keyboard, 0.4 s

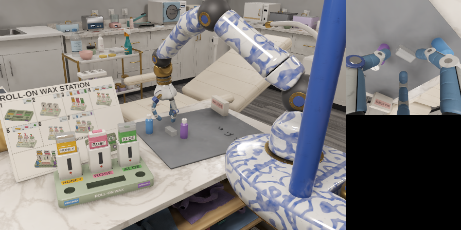R -15 516 1188, 9 99 7, -60 0 80, 51, tips 0 -34 147, 29 17 147, -29 17 147. Base. Camera 622, 0 39 92, 100 -1 0

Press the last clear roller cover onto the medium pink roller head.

> d16 f38 w15 k1 e4
